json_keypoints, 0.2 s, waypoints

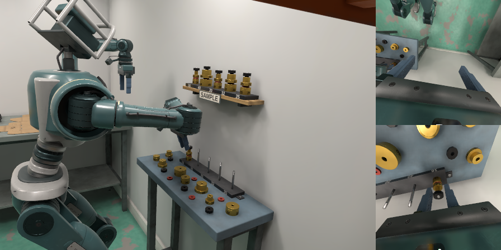R 504 2 85, 34 2 -94, -6 100 0, 30. L 303 286 313, 0 0 -100, 0 100 0, 110. Base. Camera -49 -1029 494, 46 85 -25, 88 -47 6
{"right": {"points": [462.9, -0.9, 197.9, 505.3, -22.8, 85.0, 502.3, 27.0, 85.2]}, "left": {"points": [302.6, 286.4, 432.7, 302.6, 351.3, 312.7, 302.6, 221.3, 312.7]}, "base": [0.0, 0.0, 0.000]}

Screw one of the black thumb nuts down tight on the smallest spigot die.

{"right": {"points": [475.8, -7.2, 197.9, 518.1, -29.1, 85.0, 515.1, 20.7, 85.2]}, "left": {"points": [302.6, 286.2, 432.7, 302.6, 351.2, 312.7, 302.6, 221.2, 312.7]}, "base": [0.1, -0.2, -0.001]}
